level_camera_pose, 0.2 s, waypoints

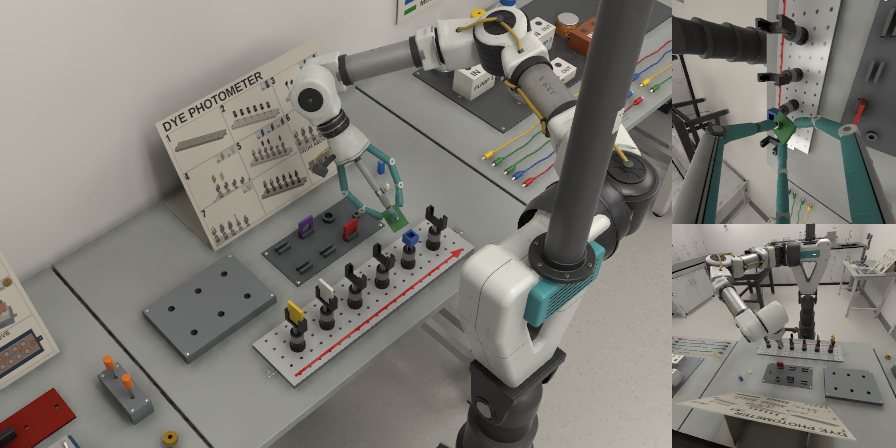R 102 1266 1167, 51 81 -27, -21 43 88, 35, tips 0 -22 199, 22 11 200, -22 10 200. Base. Camera 1406, 0 75 67, 100 0 0
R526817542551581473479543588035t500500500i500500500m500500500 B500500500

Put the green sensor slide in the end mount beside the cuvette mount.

R532810542555584494500507600020i489498498m510499498
